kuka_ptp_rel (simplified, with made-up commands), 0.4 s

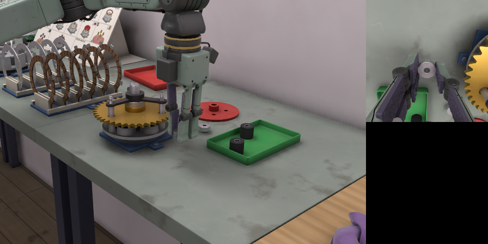R joints 6 103 81 100 75 96 -99, 489 -422 67, 0 1 -100, 16 99 1, 24. Torso joints 582. Base. Camera -193 -908 417, 76 53 -38, 58 -81 1

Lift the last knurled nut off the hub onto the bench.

PTP_REL {A1 0.78, A2 -3.07, A3 3.40, A4 0.46, A5 3.72, A6 -2.70, A7 6.99}
GRIP(12.7)
